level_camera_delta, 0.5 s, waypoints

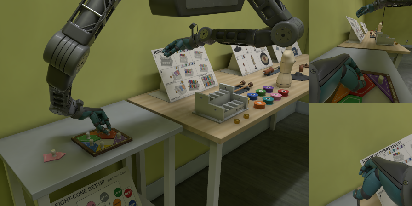R 53 305 1433, -83 54 -15, -19 0 98, 50, tips 15 14 124, 21 79 125, 4 79 126, -12 80 122. L -211 548 1086, 54 83 -15, -37 8 -93, 4, tips 16 -33 124, 16 -58 126, 7 -46 63, -10 -43 56. Base. Camera 580, -1 37 93, 100 2 0

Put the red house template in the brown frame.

R500500500500500500499t500500500i500500501r500500500 L500501500500500500511t499506500i499492499m500501504r500501505 B500500500
